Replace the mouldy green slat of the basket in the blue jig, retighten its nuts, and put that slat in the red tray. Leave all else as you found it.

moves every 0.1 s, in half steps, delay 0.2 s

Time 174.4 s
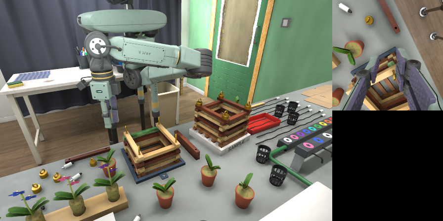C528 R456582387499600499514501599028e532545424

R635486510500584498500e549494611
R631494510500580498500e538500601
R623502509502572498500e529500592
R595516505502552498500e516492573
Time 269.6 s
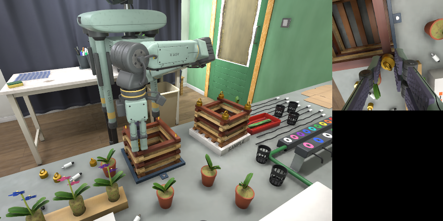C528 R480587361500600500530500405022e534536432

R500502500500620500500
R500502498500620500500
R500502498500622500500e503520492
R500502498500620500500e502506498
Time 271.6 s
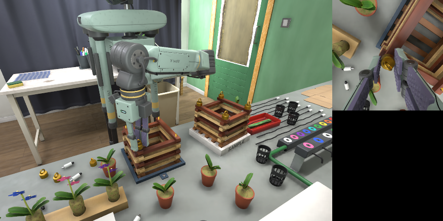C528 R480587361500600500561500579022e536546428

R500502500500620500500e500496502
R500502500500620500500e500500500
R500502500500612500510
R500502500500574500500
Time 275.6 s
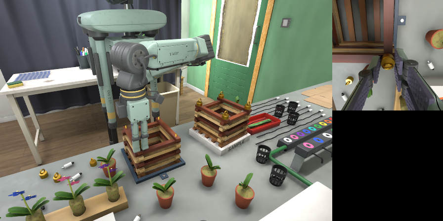C528 R480587361500600500545500411022e534534433

R500500500500626500500
R500500500500626500500e509544485
R500500500500628500500
R500500500500624502500e504516496
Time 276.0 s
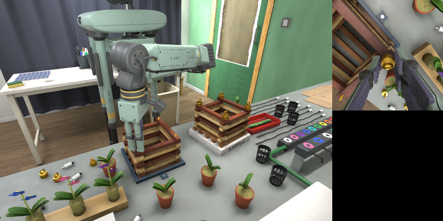C528 R480587361500600500464500407022e535541430

R500500500500628502500
R500500500500624500500e500498502
R500500500500624500500e500494504
R500500500498624500500
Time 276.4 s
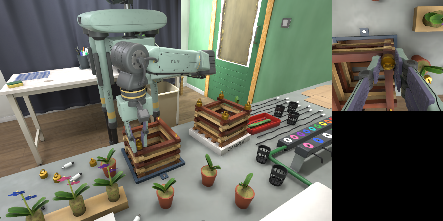C528 R480587361500600500405500469022e536546428

R500500500500624500500e500498502
R500500500500626500500
R500500500500624500500e500496502
R500500500500626500500e500496502
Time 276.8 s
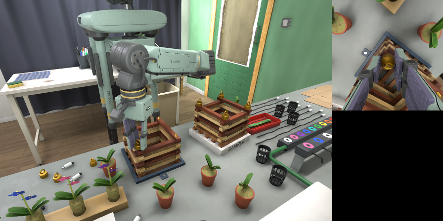C528 R480587361500600500415500553022e536546428

R500500500500628500500
R500500500500624500500e500498500
R500500500500626500500
R500500500500624500500e498490502
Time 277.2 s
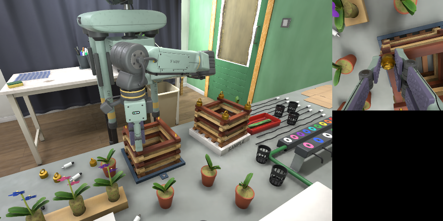C528 R480587361500600500488500599022e536547428

R500500500500626500500e498496500
R500500500500626500500
R500500500500626500500e500500500
R500500500500624500500
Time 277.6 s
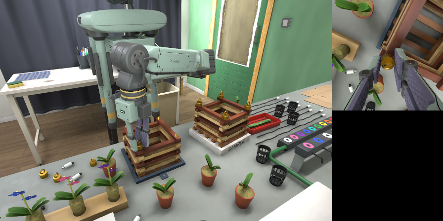C528 R480587361500600500569500573022e536546429

R500500500500626500500e500494504
R500500500500626500500e498496500
R500500500500616500510
R500500500500576500500
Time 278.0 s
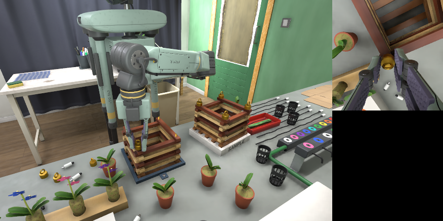C528 R480587361500600500600500493022e536547428

hold
hold
hold
hold
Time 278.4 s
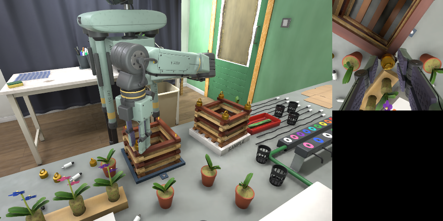C528 R480587361500600500587500451032e536548428

R500500500500452500500
R500500500500402500500
R500498500500376500500
R500500500500376500500
R502500498500374500500e491456515
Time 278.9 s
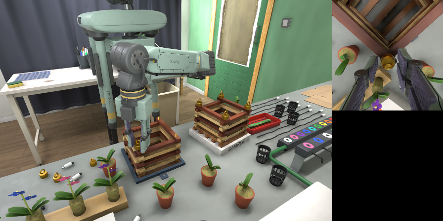C528 R480587361500600500598500481032e536546429

R502500500500374500500
R500498500500374500500e496482506
R500500500500376500500
R500502498500374500500e502508498
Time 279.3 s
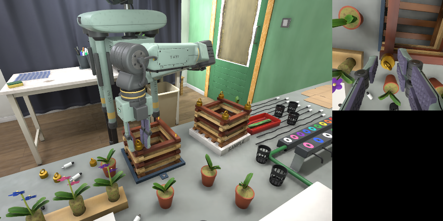C528 R480587360500600500584500555032e534537432

R502500500500374500500
R500500500500374500500e504510498
R502498500500372500500e500498502
R498500500500374500500e504510498
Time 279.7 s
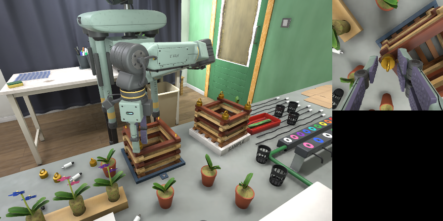C528 R480587360500600500512500599032e534537432

R500500500500374500500e500496502
R500500500500372500500e502506498
R502500502500376500500e500496504
R500500502500374500500e502508498
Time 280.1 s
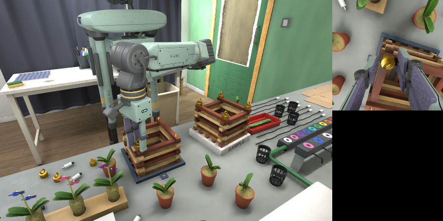C528 R480587360500600500423500563032e534537432

R500500500500374500500
R498502500500374500500e500506496
R500500500500374500500e500498500
R498500500500374500500e502510496
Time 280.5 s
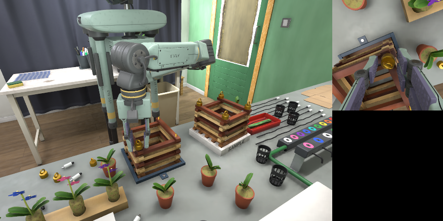C528 R480587361500600500400500492032e535537432

R500498500500374500500
R500500500500376500500e500500500
R502498500500374500500e500496502
R498502500500376502500
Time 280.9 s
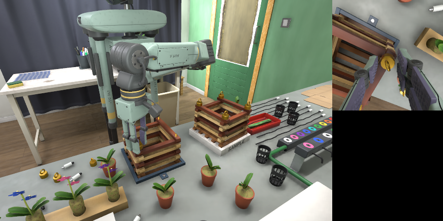C528 R480587361500600500443500418032e534537432

R500502500502382500486e496492502
R500498500502424500500e502508496
R500500500500478500500
R500500500500544500500
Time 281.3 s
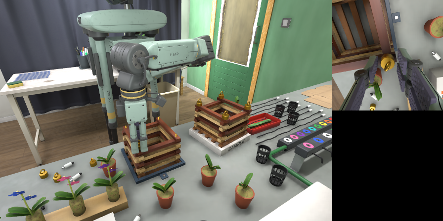C528 R480587361500600500536500407031e534535433

R500500500500594500500
R500500500500620500500
R500500500500626502500e509544485
R500500500500624502500
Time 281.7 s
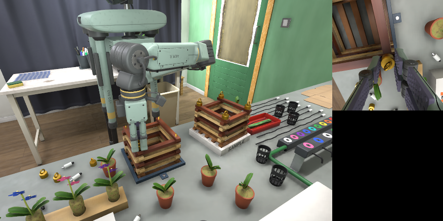C528 R480587361500600500519500402022e535539431

R500500500500624500500e504520494
R500500500498626500500e502506500
R500500500498626500500e502502502
R500500500500624500500e500496502
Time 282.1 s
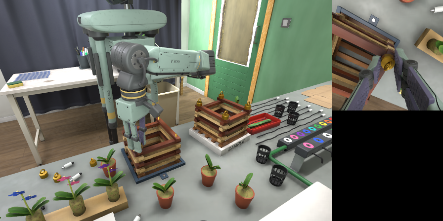C528 R480587361500600501436500423022e536546428

R500500500500624500500
R500500500500626500500e500494504
R500500500500624500500
R500500500500626500500e500498502
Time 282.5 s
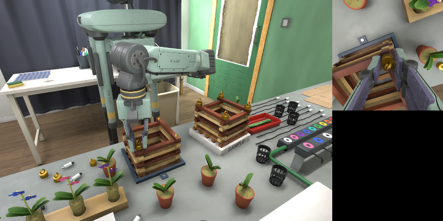C528 R480587361500600500400500502022e536546428

R500500500500628500500e500500500
R500500498500626500500e500500500
R500500498500626500500e498494500
R500500500500626500500
